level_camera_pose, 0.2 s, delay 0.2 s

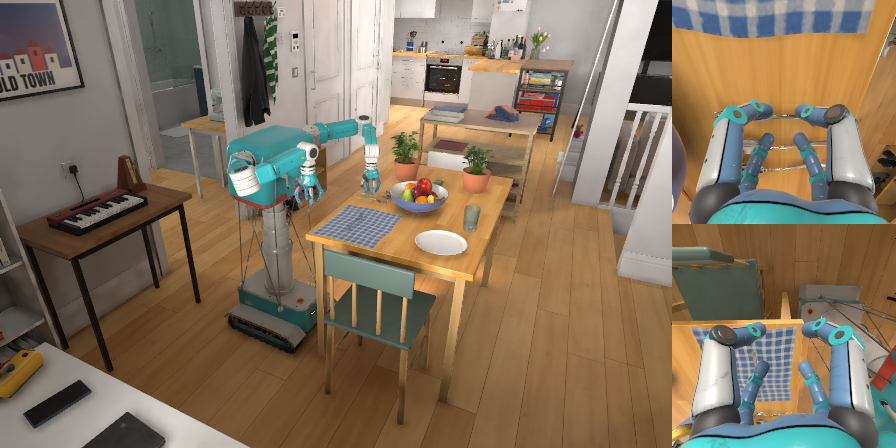R -117 734 1663, 0 100 0, -29 0 96, 55, tips 0 -34 123, 34 0 123, 0 34 123, -34 0 123. L 175 870 2092, 0 100 -1, -95 0 -32, 38, tips 0 25 123, 25 0 123, 0 -26 123, -25 0 123. Base. Camera 931, 0 45 89, 100 1 0
R471684666500600500471500596055t500500500i500500500m500500500r500500500 L544718773500600499405500468038t500500500i500500500m500500500r500500500 B500500500

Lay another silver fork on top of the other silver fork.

L547727776500600499405499469038
